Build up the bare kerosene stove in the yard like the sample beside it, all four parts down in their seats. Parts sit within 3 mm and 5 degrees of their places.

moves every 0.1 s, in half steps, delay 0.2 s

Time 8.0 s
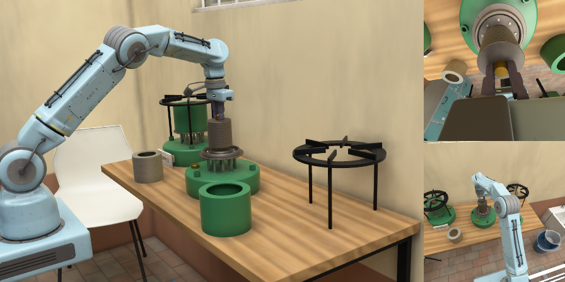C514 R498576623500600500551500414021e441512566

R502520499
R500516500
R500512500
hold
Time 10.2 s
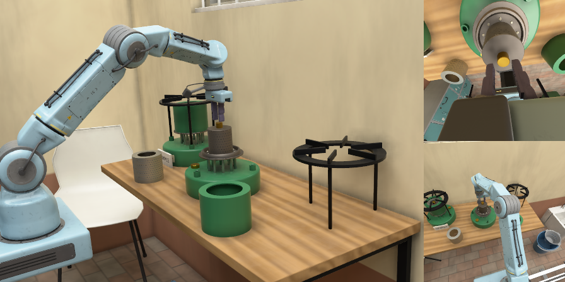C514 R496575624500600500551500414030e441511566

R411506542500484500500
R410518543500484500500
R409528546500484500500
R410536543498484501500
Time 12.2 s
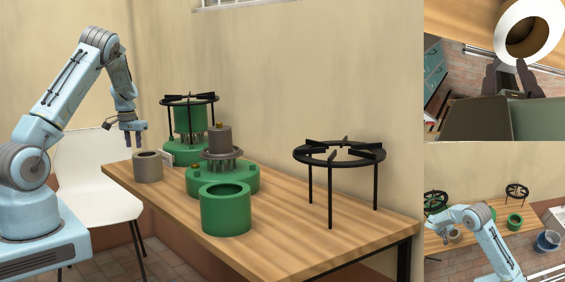C514 R417604662500600499587499451035e417511593

hold
hold
R505504504
R507508510503500501500
R511518517
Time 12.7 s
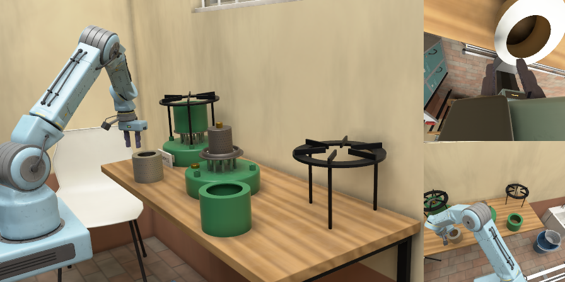C514 R416604662500600499587500451035e417510593

R515526519
R512532514
R507532505
R504522500
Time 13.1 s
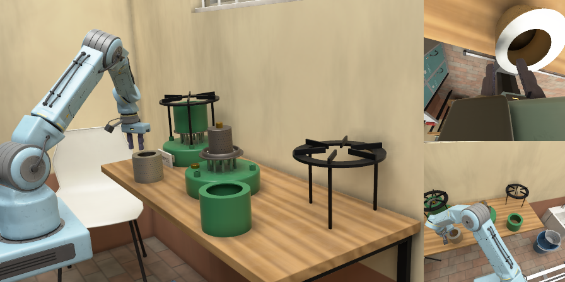C514 R419608665500600500587500451035e419514595

R504514498
hold
hold
hold
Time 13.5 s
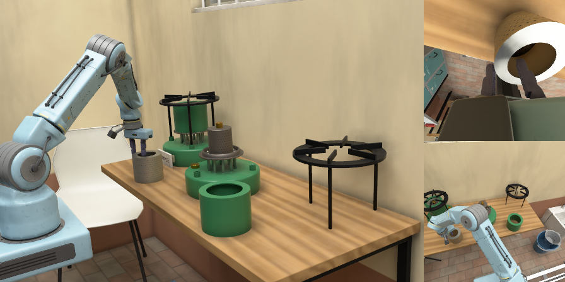C514 R420613666500600500587500451035e420517597

R500500500500500500465
hold
hold
hold
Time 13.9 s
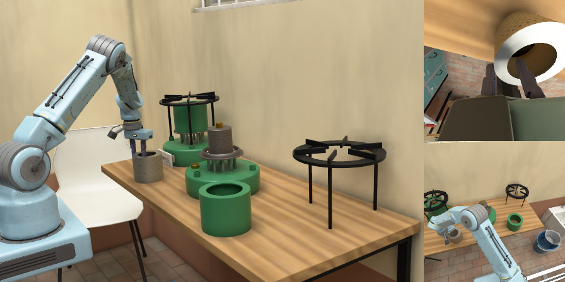C514 R420613666500600500587500451032e420517597

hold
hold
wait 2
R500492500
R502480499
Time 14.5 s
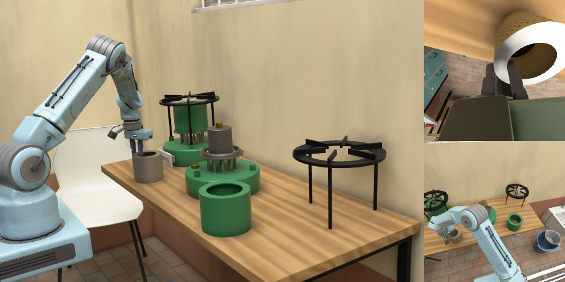C514 R420613666500600500587501451020e420517597

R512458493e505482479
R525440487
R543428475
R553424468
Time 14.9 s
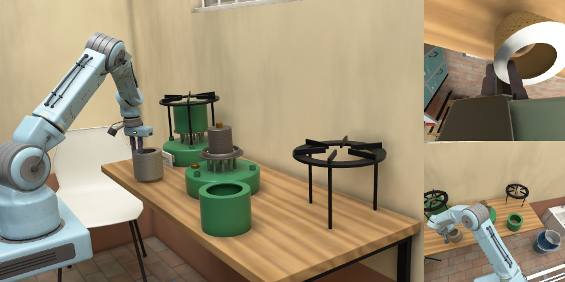C514 R421608665499600500587501451021e420515595

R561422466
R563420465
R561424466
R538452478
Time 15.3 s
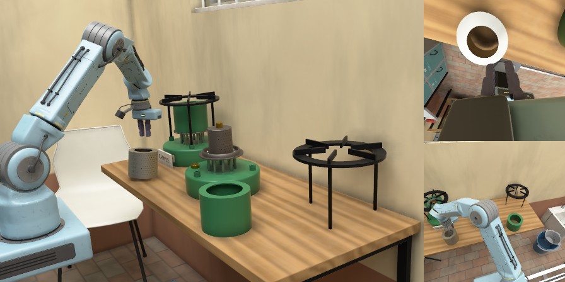C514 R432592659500600501587501451012e422507585

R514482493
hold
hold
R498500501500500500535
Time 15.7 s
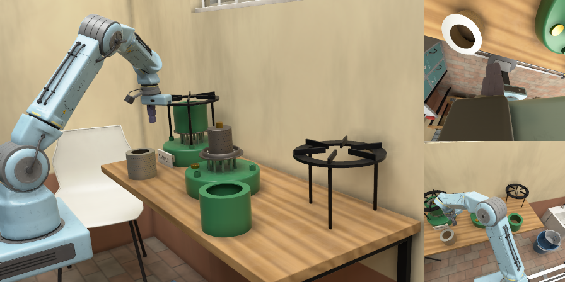C514 R441581654499600500587501451000e422503579

R493504504
R484512508
R466526520
R449538531
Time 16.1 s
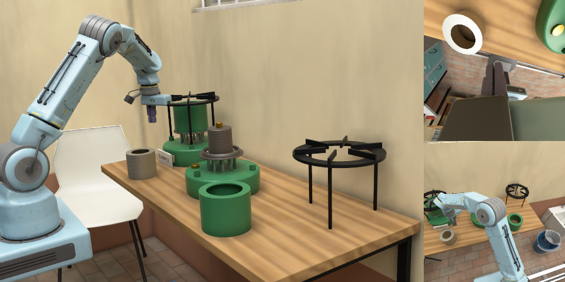C514 R440581654500600500587501451002e422503579

R431550541
R422556545
R420556546
R426554544
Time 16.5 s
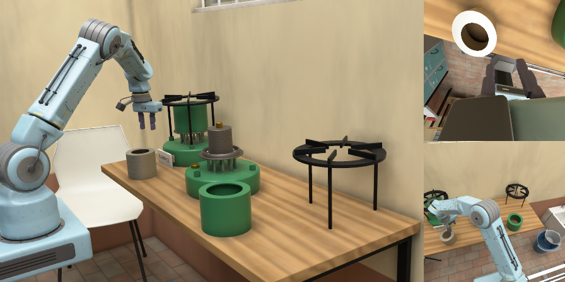C514 R429589661499600500587501451035e419507586

R435548536
R451536528499500498500
R471520518
R487508509
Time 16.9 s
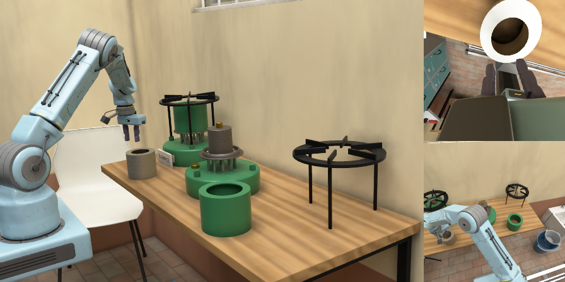C514 R413601670500600500587500451035e414513597

R496504502
hold
hold
hold
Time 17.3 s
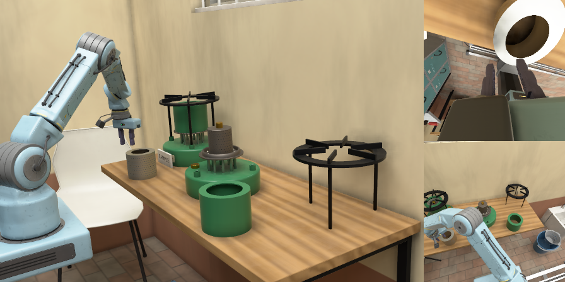C514 R409604672500600500587500451035e412515600

hold
R502502504
R506508511
R511518517
R513526520501500502500
R510532515
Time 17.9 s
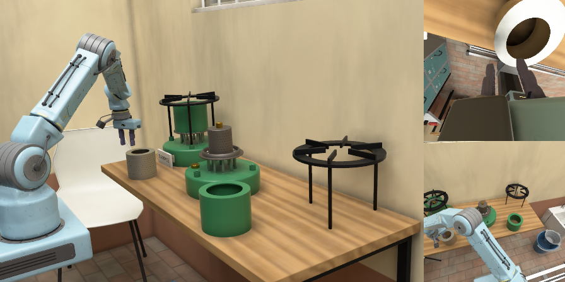C514 R409605673500600500587500451035e412516601

R508532507
R504524500
R505512497e510508502
hold
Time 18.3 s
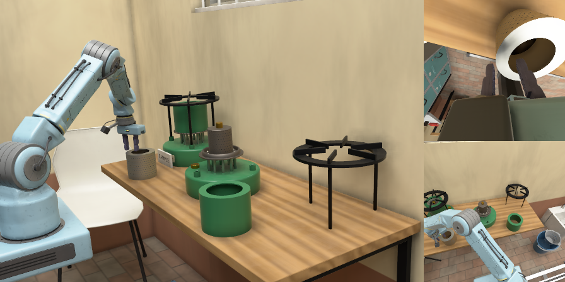C514 R411610676499600500587501451035e414521605

R502502499
hold
hold
R500500500500500500465
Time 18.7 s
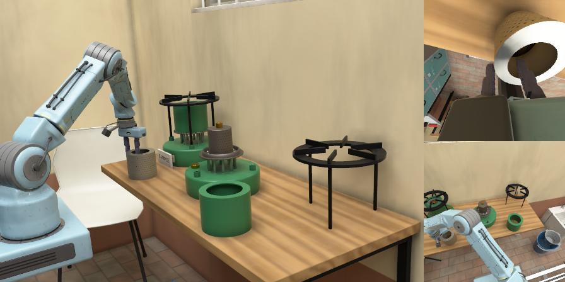C514 R412613676499600500587501451035e415522605

hold
hold
hold
hold
hold
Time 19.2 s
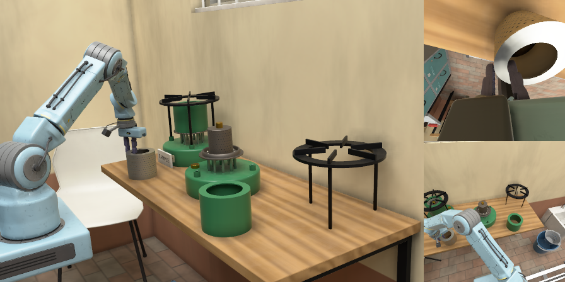C514 R412613676499600500587500451021e415522605

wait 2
R500492500
R502480499
R511460492
R525446483
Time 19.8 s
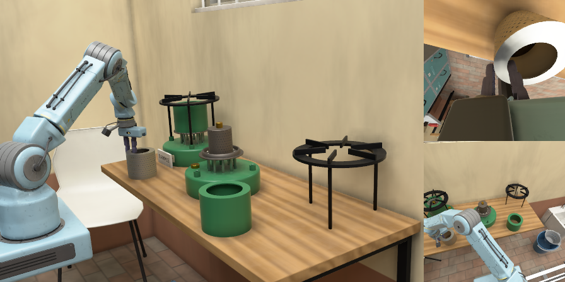C514 R412612676499600500587501451021e415522605

R544436472
R557432463
R565428457
R565428457
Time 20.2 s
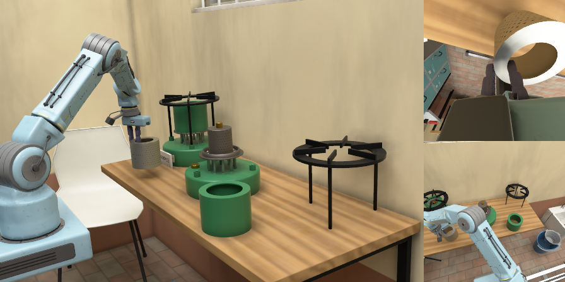C514 R419600672499600500587501451021e416516599

R564430459
R564430459
R564430458
R565430457
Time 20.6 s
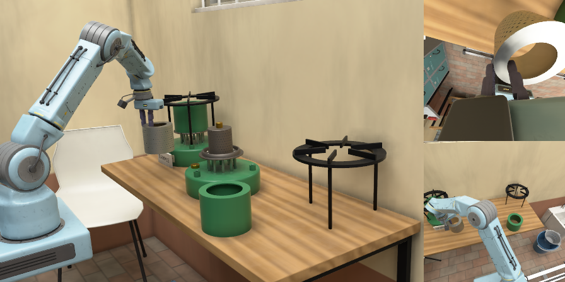C514 R434584662499600500587501451021e420508587

R565428457e514482461
R564430459499500498500e514488466
R564432459
R565432457
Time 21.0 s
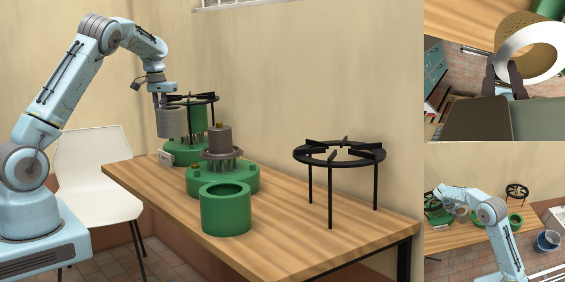C514 R446570654499600500587501451021e422503578

R569440455
R574450452
R581468448
R586482444
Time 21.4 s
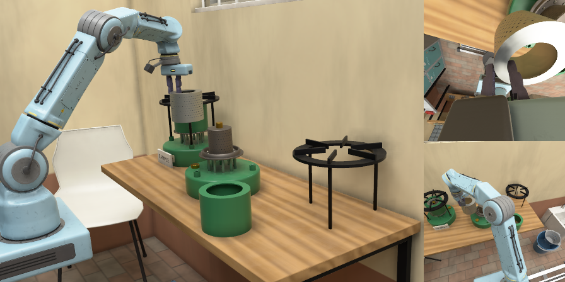C514 R463554643500600500587500451021e424501572

R584494445
R577506448
R556532464
R532556479
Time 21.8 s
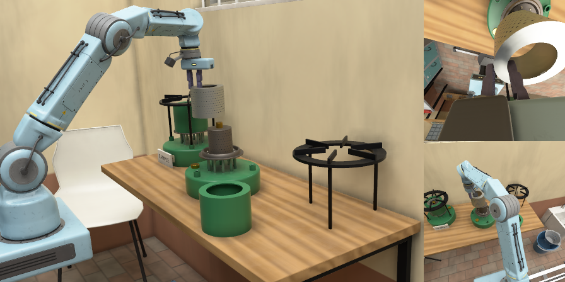C514 R481551631500600500587500451021e430503568

R513570491
R505578497
R498570501e517512493
R498554501
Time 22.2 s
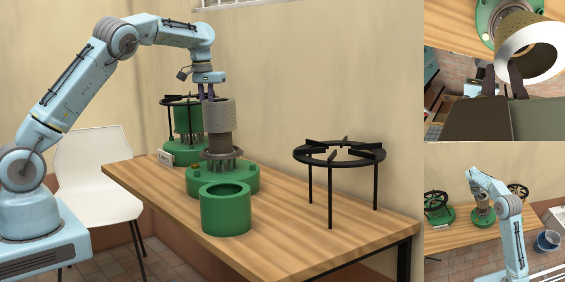C514 R488564627500600500587500451021e435506565

R499534498
R498516501
hold
R500500500
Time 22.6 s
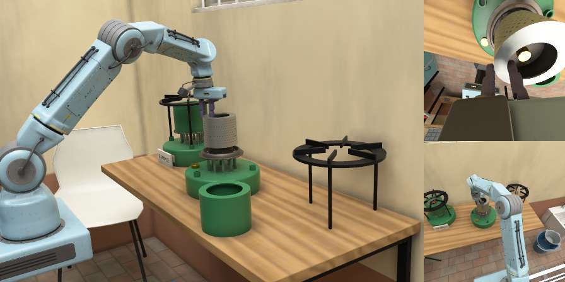C514 R487574627500600500587500451021e438508564

hold
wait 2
R498508501
R497516499
R497522499
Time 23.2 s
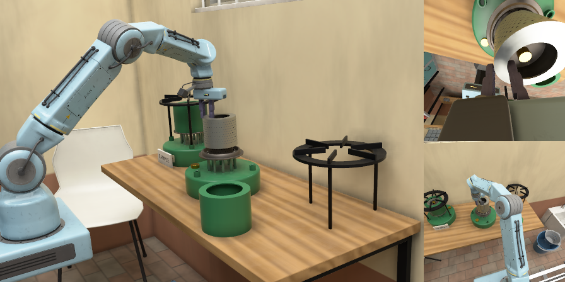C514 R487575627500600500587500451021e438508564

R498524501
R500524500
R500518500
R500508500
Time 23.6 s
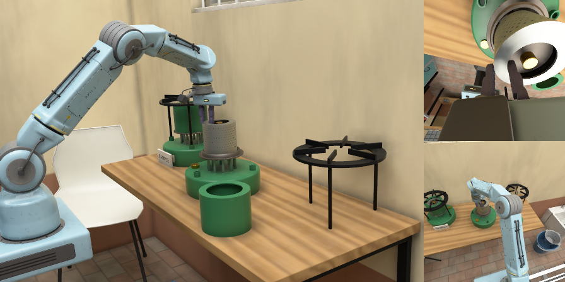C514 R487580628500600500587500451021e439509564

R500502500
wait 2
R500504500500500500510
R500504500500500500505
hold
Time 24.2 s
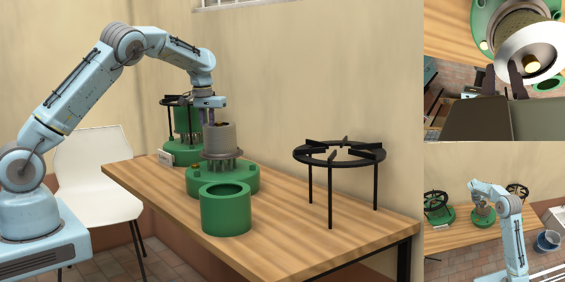C514 R487582627500600500587500451021e440509565

hold
hold
hold
R498492501
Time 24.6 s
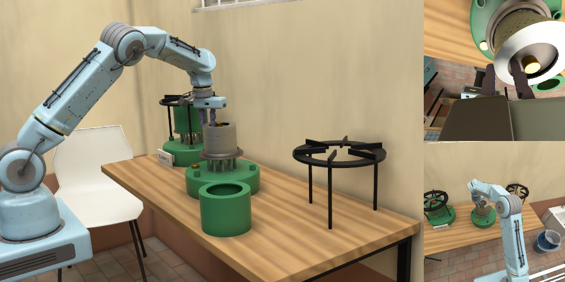C514 R487582627500600500587500451026e440510565

R496482502
R497464499
R500452491500500500509
R498460467
R496480441
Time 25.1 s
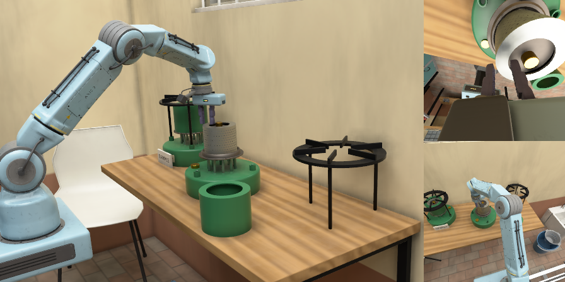C514 R486578627500600500587500451026e439508564

R497496416
R496508403
R494522403
R495536405
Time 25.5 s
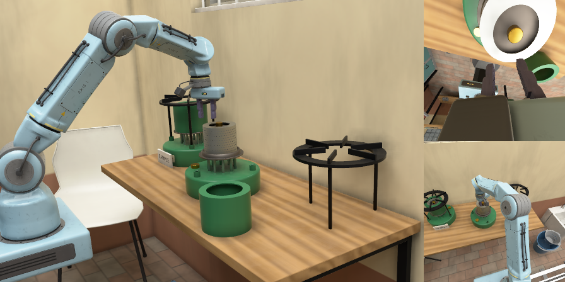C514 R486573618500600500587500451035e434501556

R496542407e492484446
R496546407e495488448
R495546410e495490455
R494546411e496494457
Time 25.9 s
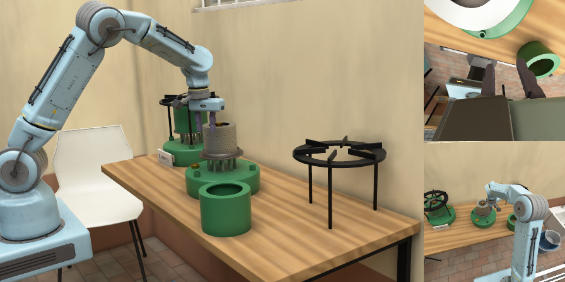C514 R485580594500600500587500451035e431496543

R495546410
R496546412
R496546412
R497544416
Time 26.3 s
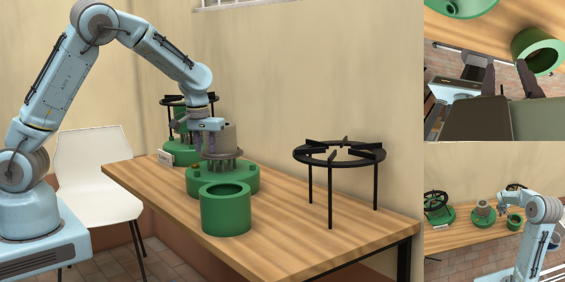C514 R484590574500600500587500451035e430494533

R496536432
R497526452
R498516470
R499508485
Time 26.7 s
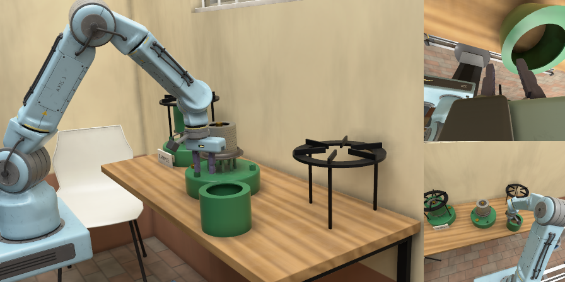C514 R483599558500600500587500451035e431495525

hold
hold
hold
hold
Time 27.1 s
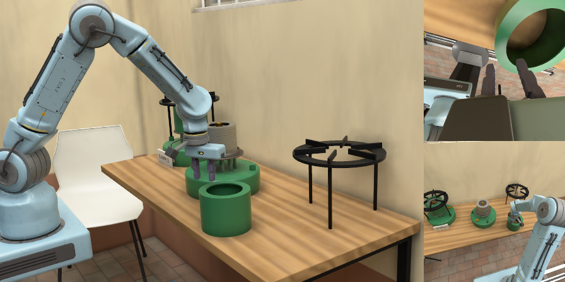C514 R483602552500600500587500451035e431495523

hold
R502506504
R505516509
R506528508
R505536506
R505530502
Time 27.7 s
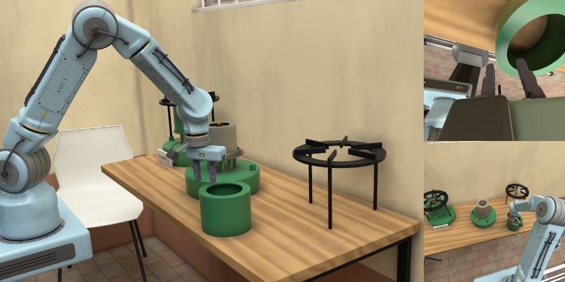C514 R484604554500600500587500451035e432496524

R506518499
R503508496499498498500
hold
R500500500500500500500
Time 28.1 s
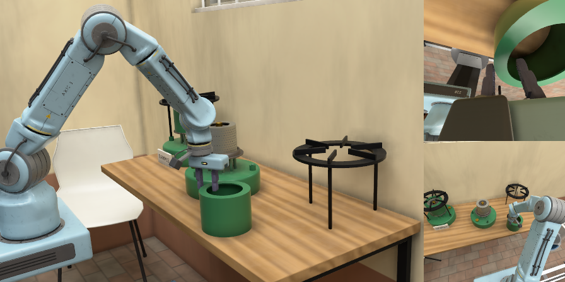C514 R485610554500600500587500451035e437500525

hold
R500500500500500500465
hold
hold
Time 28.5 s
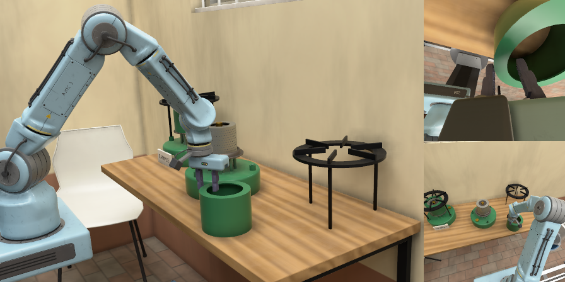C514 R485610554500600500587500451035e437500525

hold
hold
hold
hold
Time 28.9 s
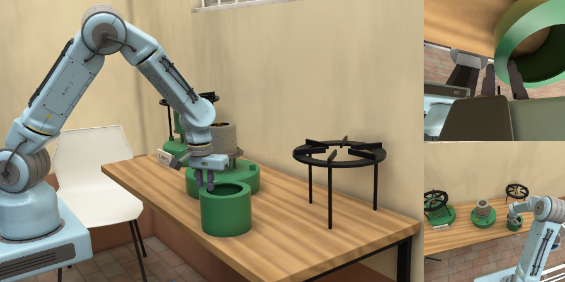C514 R485610554500600500587500451021e437500525

hold
R500492500
R499480503
R502458512
R501438524
R500422543
R498416557
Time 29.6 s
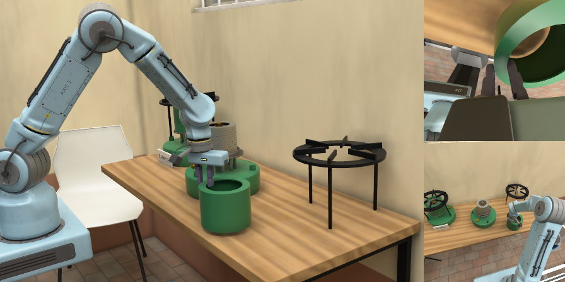C514 R485606555500600500587500451021e435498525

R499414564
R499412564
R499414562
R499414564e483490520
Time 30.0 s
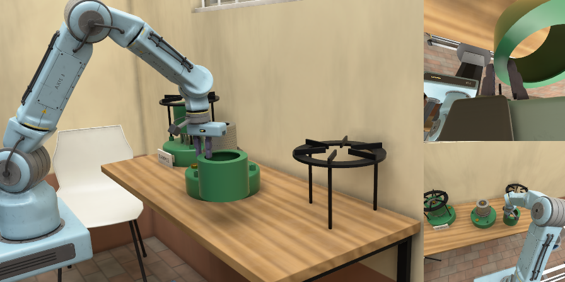C514 R485587566500600500587500451021e427492530

R499414564
R501414563
R500418565
R501422570
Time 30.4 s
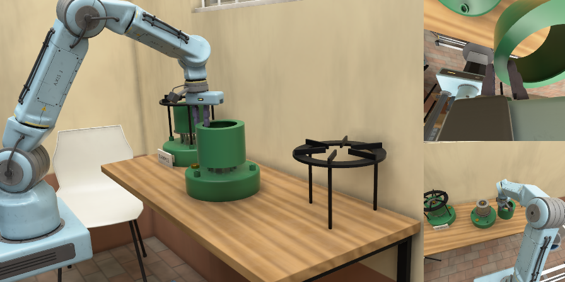C514 R484568580500600500587500451021e423490535

R501436579
R500450590
R500472599
R499490605
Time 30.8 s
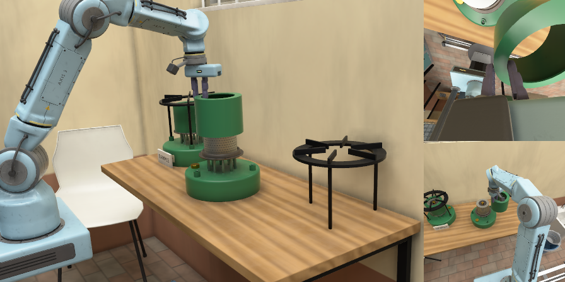C514 R484552596500600500587500451021e423491543

R499500602
R499506598
R499528575
R500554547
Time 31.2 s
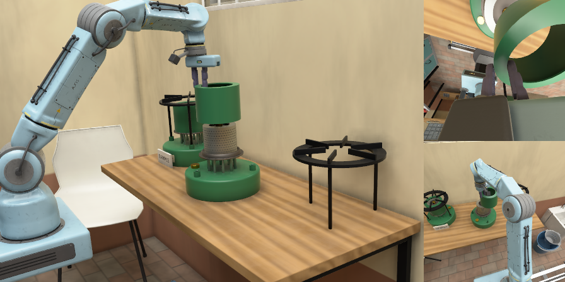C514 R484548618500600500587500451021e430498557

R501572520e520518503
R500580504e520514492
R499570498
R499556498
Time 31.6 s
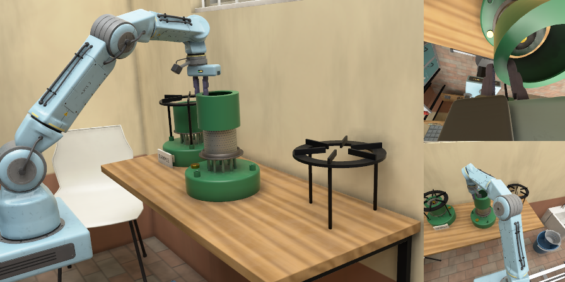C514 R484556629500600500588500452021e435505565

R499534498
R501516497
R500506500
R500502500
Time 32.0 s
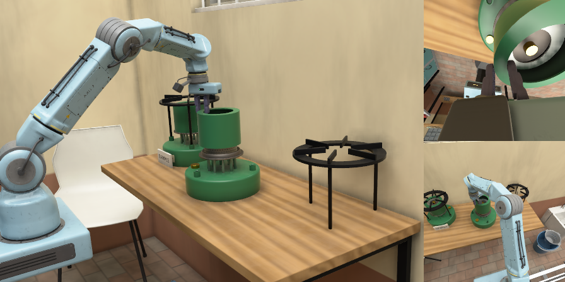C514 R484571630500600500587500452021e437507564

hold
hold
hold
R501506497
R501514497
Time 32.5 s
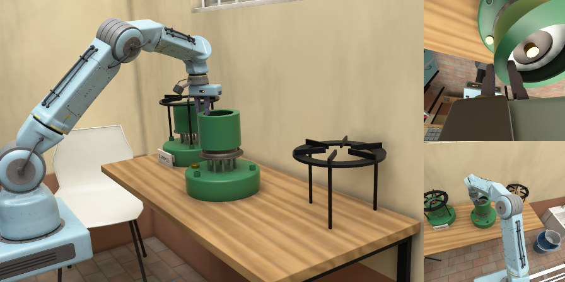C514 R484572629500600500587500452021e438507564

R502520499
R500522500
R500520500
R500516500
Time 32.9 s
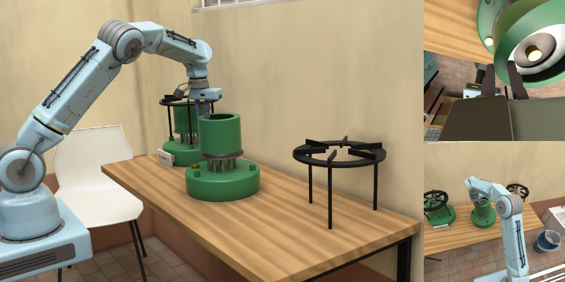C514 R484576629500600500587500451021e438508564

R500508500
R500502500499500498500
hold
hold
R502502499500500500510
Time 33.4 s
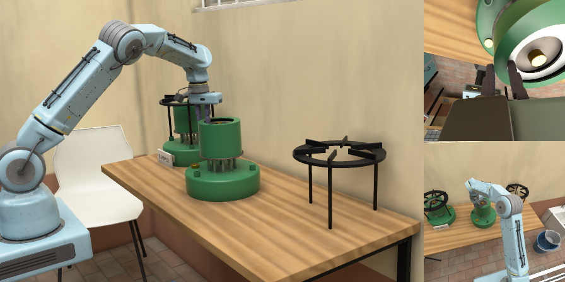C514 R484579629500600500587500451021e439509564

R502502499500500500505
hold
hold
hold
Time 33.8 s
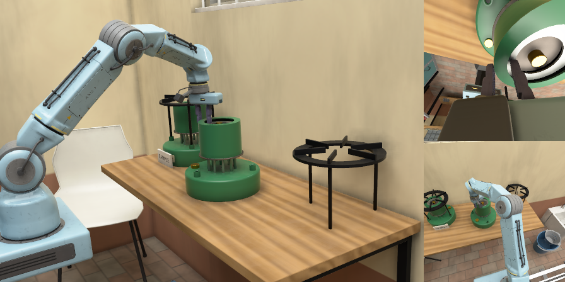C514 R484579629500600500587500451026e439509564

hold
R498496501
R496488502
R496474502
R498462501500500500496
R502462499
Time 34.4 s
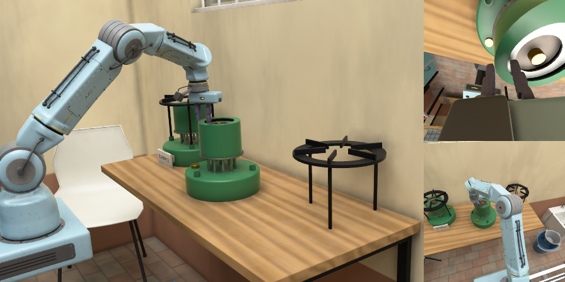C514 R484578629500600500587500451026e439508564

R504470498
R502482499
R500492500
hold
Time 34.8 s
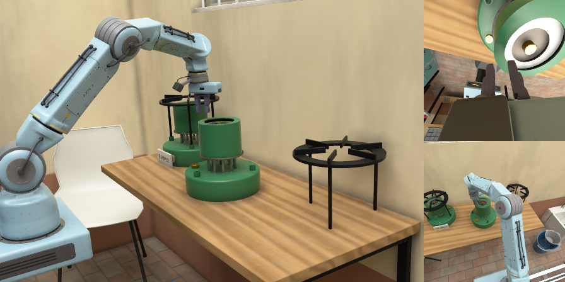C514 R484570629500600500587500451022e437507564

R502500499
hold
R500500500
B500499500
B500492500
B500478500
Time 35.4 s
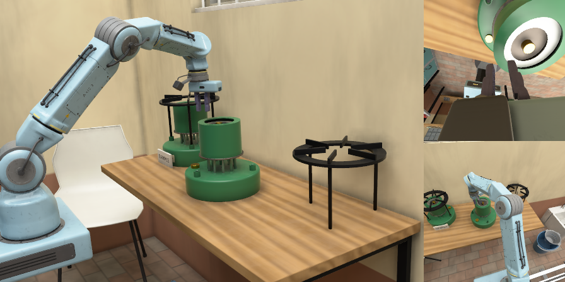C514 R484569629500600500587500451022e437506564

B500463500
B500453500
B500447500
B500447500
